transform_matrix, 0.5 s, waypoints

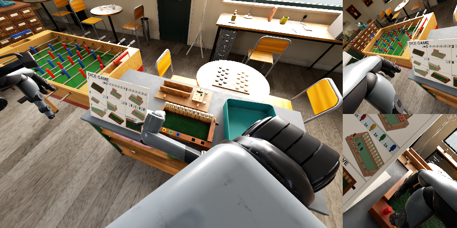R 474 -190 82, 3 -1 -100, 76 -65 3, 18, tips 17 23 123, 26 71 125, 6 44 72, -13 40 64. L 516 123 437, 0 0 -100, -100 0 0, 96, tips 17 13 122, 29 -106 123, 6 -107 125, -18 -107 121. Base. Head -34 54. Camera 111 -41 707, 49 -33 -81, -56 -83 0
right matrix: 0.652 0.758 0.027 0.474 0.758 -0.652 -0.009 -0.190 0.011 0.026 -1.000 0.082; gripper: 0.018; thumb: 0.017 0.023 0.123; index: 0.026 0.071 0.125; middle: 0.006 0.044 0.072; ring: -0.013 0.040 0.064
left matrix: 0.000 -1.000 0.000 0.516 -1.000 0.000 0.000 0.123 0.000 0.000 -1.000 0.437; gripper: 0.096; thumb: 0.017 0.013 0.122; index: 0.029 -0.106 0.123; middle: 0.006 -0.107 0.125; ring: -0.018 -0.107 0.121
base: 0.000 0.000 0.000
head: -0.594 0.943

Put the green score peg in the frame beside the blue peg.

right matrix: 0.711 0.702 0.028 0.488 0.703 -0.711 -0.017 -0.292 0.007 0.032 -0.999 0.112; thumb: 0.017 0.022 0.123; index: 0.026 0.070 0.125; middle: 0.006 0.044 0.074; ring: -0.013 0.040 0.067
left matrix: 0.001 -1.000 0.000 0.516 -1.000 -0.001 0.000 0.123 0.000 0.000 -1.000 0.437
